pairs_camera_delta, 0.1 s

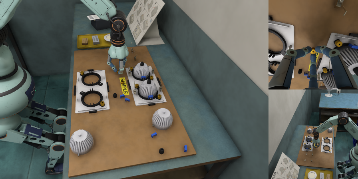R -79 -99 952, -5 73 68, 99 13 -7, 13, tips 0 -14 146, 13 7 146, -13 8 146. Base. Camera 637, 4 -73 -69

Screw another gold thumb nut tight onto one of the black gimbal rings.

position x=-21 y=+4 z=-22 rotation rx=+1.3 ry=-15.0 rz=-13.9 grip=-13 thumb thumb_x=+0 thumb_y=+5 thumb_z=-2 index index_x=-6 index_y=-3 index_z=-3 middle middle_x=+6 middle_y=-3 middle_z=-3 | base forward=+0 left=+0 turn_left=+0.0
